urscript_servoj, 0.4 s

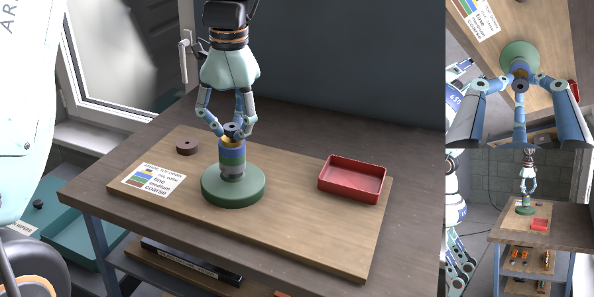R joints -5 18 107 -1 47 61, 453 36 148, 1 -1 -100, 57 -82 1, 24, tips 0 -20 146, 18 12 146, -17 10 146. Torso joints 285. Base. Camera -65 -233 494, 73 40 -55, 47 -88 -3
servoj([-0.0832, 0.3148, 1.8663, -0.0226, 0.8280, 1.0564])
rq_move(211)
set_thumb([0.000, -0.020, 0.146])
set_index([0.018, 0.012, 0.146])
set_middle([-0.017, 0.010, 0.146])
set_torso([0.285])
set_base([0.000, 0.000, 0.0000])

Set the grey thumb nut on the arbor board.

servoj([-0.0849, 0.3089, 1.8686, -0.0222, 0.8305, 0.1530])
rq_move(237)
set_thumb([0.000, -0.007, 0.141])
set_index([0.002, 0.001, 0.138])
set_middle([-0.002, 0.001, 0.138])
set_base([0.000, 0.000, 0.0003])
